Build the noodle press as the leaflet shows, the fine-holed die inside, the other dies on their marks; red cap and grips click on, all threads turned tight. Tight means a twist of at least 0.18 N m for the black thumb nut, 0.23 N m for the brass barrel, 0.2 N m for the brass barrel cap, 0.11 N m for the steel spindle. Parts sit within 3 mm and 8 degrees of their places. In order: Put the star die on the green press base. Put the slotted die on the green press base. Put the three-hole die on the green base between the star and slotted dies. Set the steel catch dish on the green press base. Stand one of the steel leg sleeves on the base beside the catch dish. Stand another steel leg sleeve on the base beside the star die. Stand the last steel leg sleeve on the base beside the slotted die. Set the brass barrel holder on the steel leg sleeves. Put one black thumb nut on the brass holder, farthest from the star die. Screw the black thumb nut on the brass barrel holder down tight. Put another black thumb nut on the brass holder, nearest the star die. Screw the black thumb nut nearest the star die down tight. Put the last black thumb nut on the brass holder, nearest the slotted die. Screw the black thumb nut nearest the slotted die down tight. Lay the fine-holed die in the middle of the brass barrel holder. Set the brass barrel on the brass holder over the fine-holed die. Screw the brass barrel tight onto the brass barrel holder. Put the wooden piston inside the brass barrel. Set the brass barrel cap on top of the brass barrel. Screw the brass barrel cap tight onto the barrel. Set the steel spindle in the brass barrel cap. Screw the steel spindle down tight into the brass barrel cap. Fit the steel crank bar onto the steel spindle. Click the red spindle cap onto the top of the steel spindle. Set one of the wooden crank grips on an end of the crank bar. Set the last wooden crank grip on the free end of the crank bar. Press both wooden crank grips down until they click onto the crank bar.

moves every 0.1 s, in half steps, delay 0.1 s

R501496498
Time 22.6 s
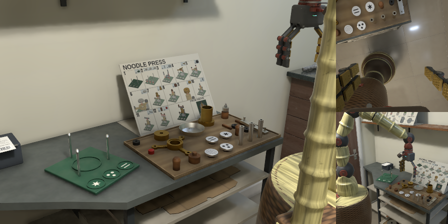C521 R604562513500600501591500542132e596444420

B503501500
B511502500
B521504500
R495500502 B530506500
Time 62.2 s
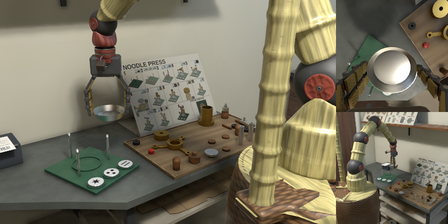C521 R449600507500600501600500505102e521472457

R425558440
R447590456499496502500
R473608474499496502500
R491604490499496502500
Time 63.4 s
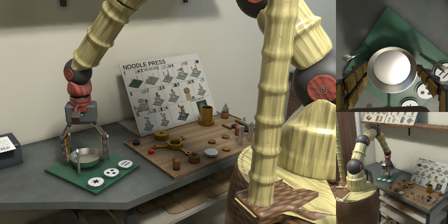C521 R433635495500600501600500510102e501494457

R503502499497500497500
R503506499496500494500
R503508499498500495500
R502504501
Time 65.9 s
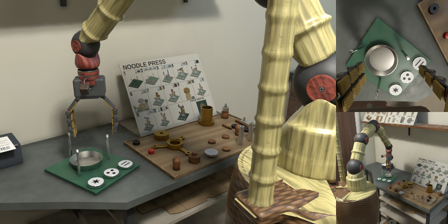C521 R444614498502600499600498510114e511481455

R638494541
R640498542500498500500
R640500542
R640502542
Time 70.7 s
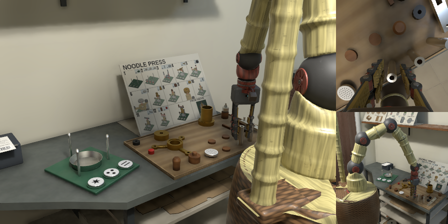C521 R568632537499600501599501512032e574474482

hold
hold
hold
hold
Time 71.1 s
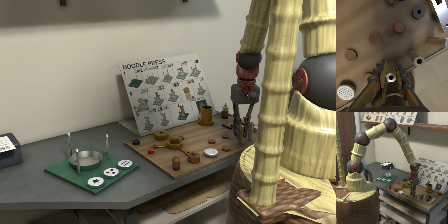C521 R568632537499600501599501512016e574474482

hold
hold
hold
R499472497
R499448497
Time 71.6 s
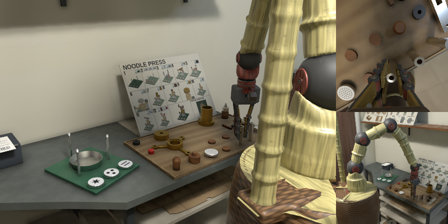C521 R568632537499600501599501512016e574474482

R499428497
R491426495
R458432492500498500500
R419444483498496499500
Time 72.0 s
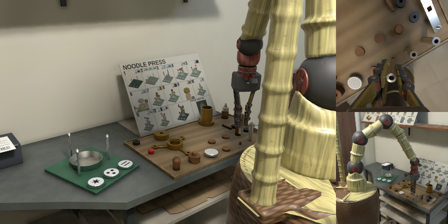C521 R567618537499600501599501512016e575467475

R384460475
R364472470500496500500
R357484466500496500500
R357486466499496502500
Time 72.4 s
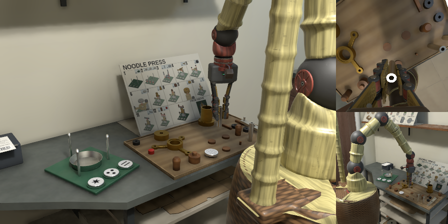C521 R543611532501600501599499515016e565462468

R359488466499496504500
R359488468499496504500
R358486470499496502500
R359488468499496502500
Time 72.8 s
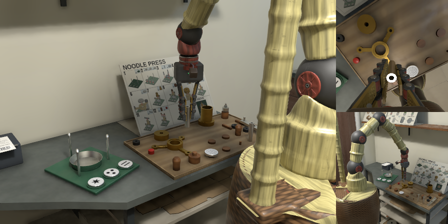C521 R513609526501600501598499518016e551463464

R359488468499496504500
R361488469499496504500
R360486471501496503500
R359488468501496503500
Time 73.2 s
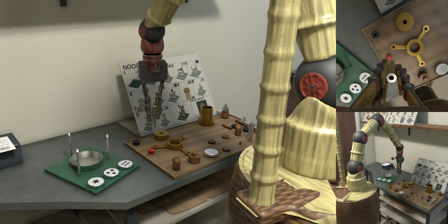C521 R484607519501600500598499520016e538467462

R358488470499496504500
R358488470499496504500
R358486470499496502500
R361488469501496503500
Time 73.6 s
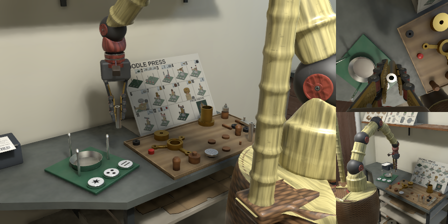C521 R454605513501600500597499523016e523473460

R369488469501496503500
R382492474499496504500
R402494479499496504500
R423498484
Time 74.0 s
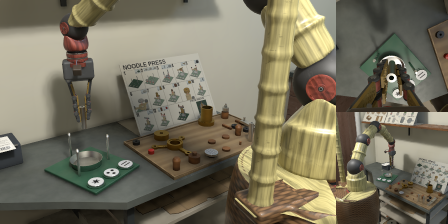C521 R428604507501600500597499526016e508483458

R451504489501498503500
R475508493
R491506497
hold
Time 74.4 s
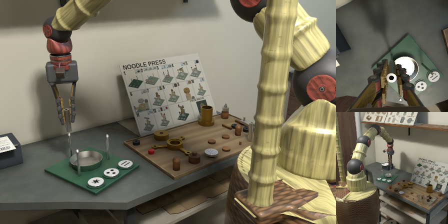C521 R418606505500600500596500527016e501490458

hold
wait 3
R504494499
R506494500
hold
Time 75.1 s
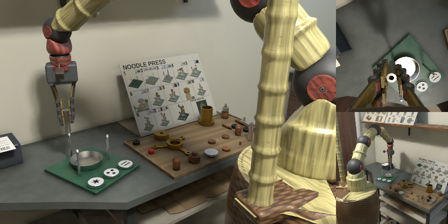C521 R418606505500600500596500527016e501491458

hold
hold
R503500497
R505506498499500502500
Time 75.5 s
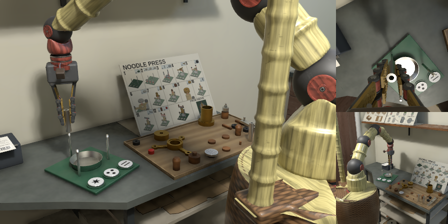C521 R418606506500600500596500527016e501490458

R505508498
R504506499
R503508499
R503510499
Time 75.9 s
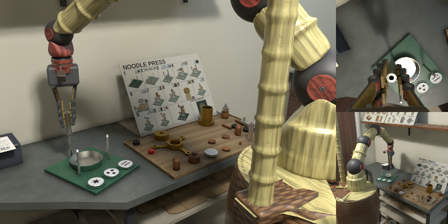C521 R418608505499600500596501527016e501491458

hold
R503498499
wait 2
R504514499
R503530499
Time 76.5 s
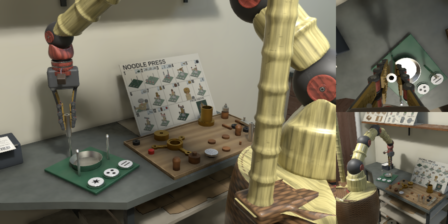C521 R418610505499600500596501527016e501492458

R503544499
R503542499
R503540499
R504538499
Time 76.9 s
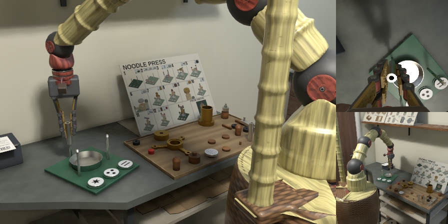C521 R418618505499600500596501527016e498496460

R503538499
R503538499
R503532499
R503522499
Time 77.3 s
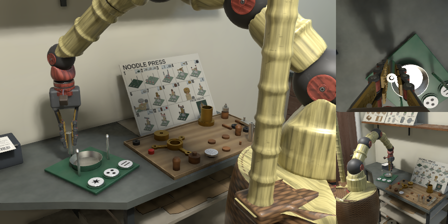C521 R418627505499600500596501527016e496502461

R503508499
hold
hold
hold
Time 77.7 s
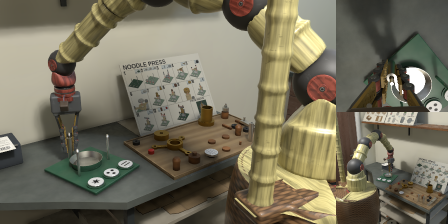C521 R418631506499600500596501527016e496504461

R503498497500500500524
hold
hold
hold
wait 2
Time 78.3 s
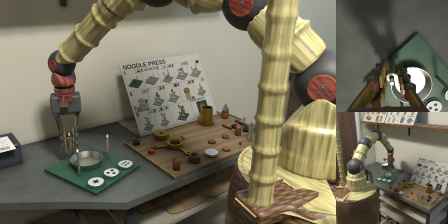C521 R418631505499600500596501527023e496504461

hold
hold
R504490501
R502464501
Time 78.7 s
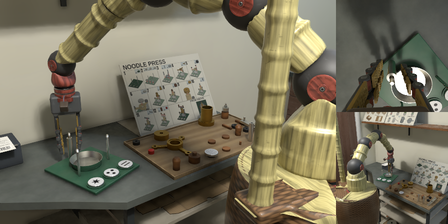C521 R418631505499600500596501527040e496504461

R503434499
R508404501500498500500
R522394503500496500500
R554406516500494500500
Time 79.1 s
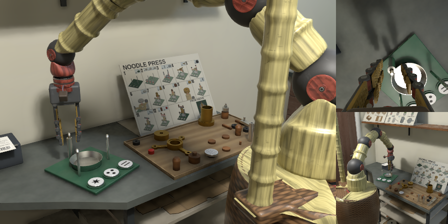C521 R418620505499600500596501528040e498497460

R591432525500494500500
R620464533500494500500
R631486537498492499500
R636500536499492497500
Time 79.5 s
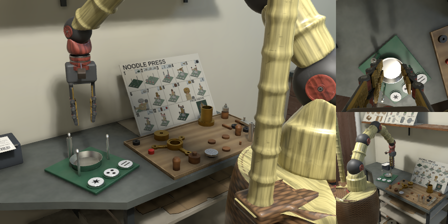C521 R434606510498600501595502532040e511482459

R636504536501492498500
R636506536501492498500
R637504537501492498500
R637504539501492498500
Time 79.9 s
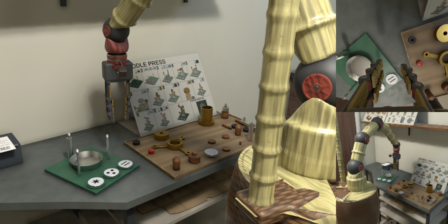C521 R462607518498600500593502537040e525473462

R636504536501492498500
R636506536501492498500
R636506536501492498500
R635504538501492498500
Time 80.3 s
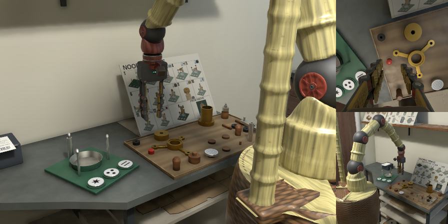C521 R489609525498600500591501542040e539468465

R635504538501492498500
R637506539501492498500
R637506539501492498500
R635504538501492498500
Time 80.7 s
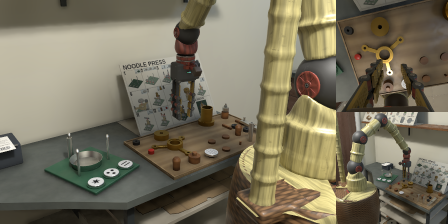C521 R517611533498600500588501548040e552466468

R635504538501492498500
R635506538501492498500
R637506539501492498500
R637506539501492496500
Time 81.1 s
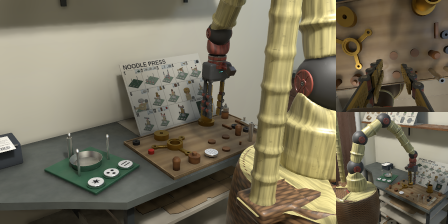C521 R545612541498600500585501553040e565466472

R633506538501492496500
R625508535501494498500
R615506534501494498500
R598508530501494498500
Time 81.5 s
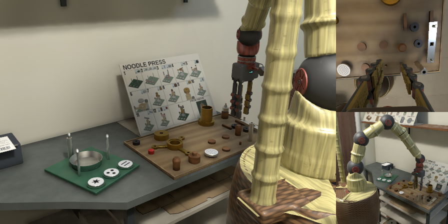C521 R572614548499600500582501557040e577468477

R577508522
R552512514501498496500
R531514509
R511510504503498499500
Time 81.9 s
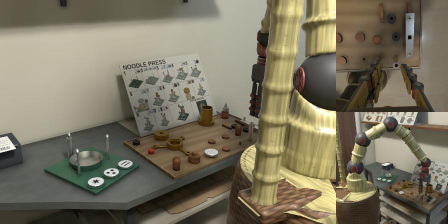C521 R589616553499600500580501560040e585471481

R502502501
hold
hold
hold
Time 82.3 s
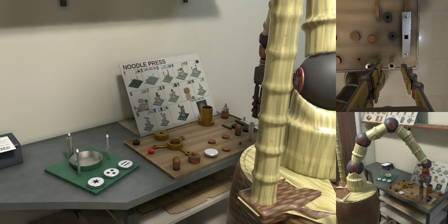C521 R591618554499600501580500560040e586472482

hold
R497496497
R495496496
Re495500515
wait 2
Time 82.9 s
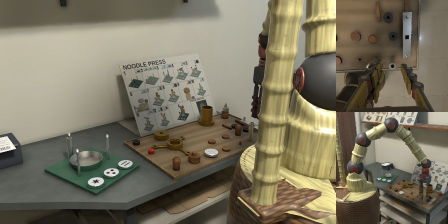C521 R590618554500600501580500560040e586472482

R501520498
R501544498
R501556496
R500550500501500498500
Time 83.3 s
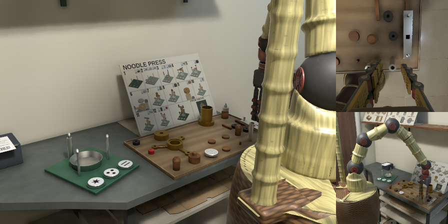C521 R590623554499600501580500560040e586474485

R501536498
R499524496
R499508497
hold
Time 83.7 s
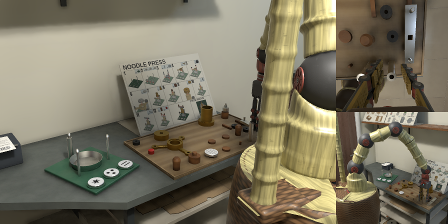C521 R590631554500600500580500560040e586479489

hold
hold
R501496498500500500460
hold
hold
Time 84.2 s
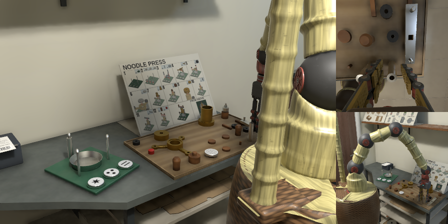C521 R591632554500600500580500560040e586480490

hold
hold
hold
hold
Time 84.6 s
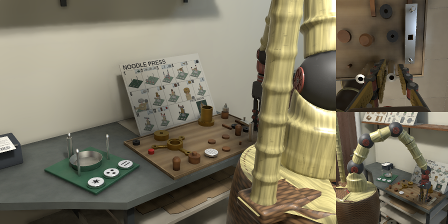C521 R591632554500600500580500560022e586480490

hold
hold
hold
hold
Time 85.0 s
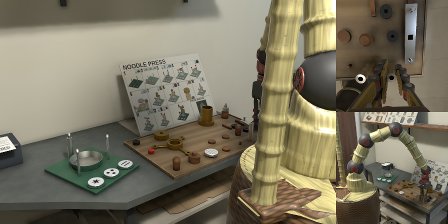C521 R591632554500600500580500560016e586480490

hold
R499474497
R499448497
R499422497
R496410494
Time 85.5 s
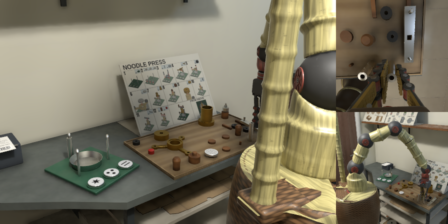C521 R590628554500600501580499560016e586477487

R484406492
R464410483500498500500
R426432462
R392454446498496499500
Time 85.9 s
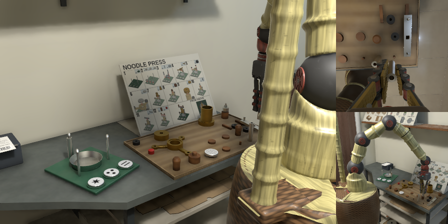C521 R587610552500600501580499561016e584467477

R372476435498496499500
R369488433499496502500
R369496432499496502500
R371498432
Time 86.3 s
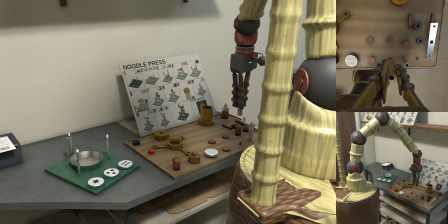C521 R563604541501600501578498562016e573460467

R371496432499496502500
R369496433499496504500
R369496433499496504500
R370498434
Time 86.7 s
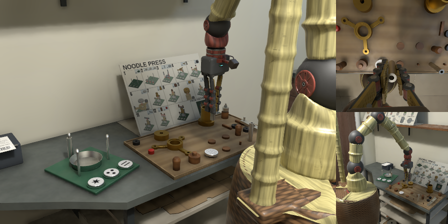C521 R536604528501600501576498565016e562458460

R370496434499496502500
R370496434
R370496434499496504500
R370496434497496503500
